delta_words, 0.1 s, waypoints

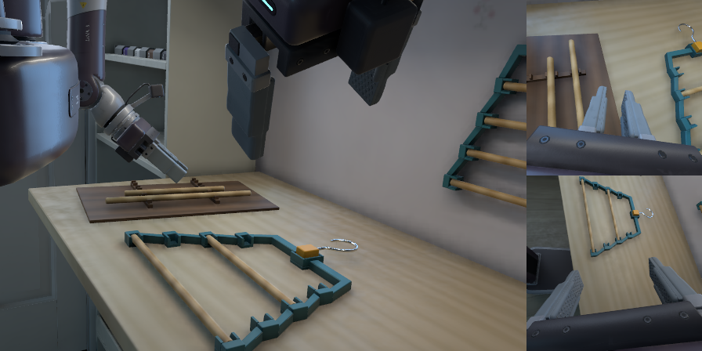R 37 34 372, -2 73 68, 82 -38 43, 94. L -147 230 961, 77 64 6, 8 -1 -100, 24. Base. Camera 315, 2 23 97, 100 -7 0

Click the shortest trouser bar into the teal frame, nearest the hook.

R right 1 L left 7 away 70 ccw 14 open 3 B500500500
